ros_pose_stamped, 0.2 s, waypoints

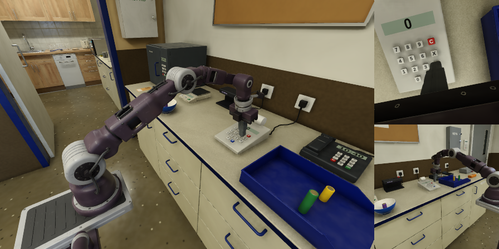R 714 -23 85, 23 0 -97, 0 -100 0, 0. Camera 160 -386 509, 48 71 -53, 83 -56 0
pose: {position: {x: 0.7138, y: -0.0229, z: 0.0853}, orientation: {x: 0.993, y: 0.000, z: 0.117, w: 0.002}}
gripper: {position: 0.0000}

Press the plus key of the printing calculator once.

pose: {position: {x: 0.7091, y: -0.0228, z: 0.1048}, orientation: {x: 0.993, y: 0.000, z: 0.118, w: 0.002}}
gripper: {position: 0.0400}
